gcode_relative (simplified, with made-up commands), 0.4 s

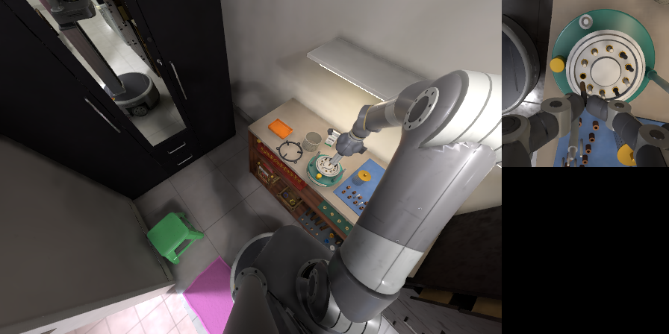R 583 155 197, 0 2 -100, 100 -4 0, 0, tips 0 -13 175, 30 95 177, 0 10 178, -30 95 176. Base. Camera -10 198 905, 37 30 -88, 64 -77 0

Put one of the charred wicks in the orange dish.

G91 G1 X26.5 Y61.4 Z40.9 A8.6 B-0.5 C-4.8 S0.0
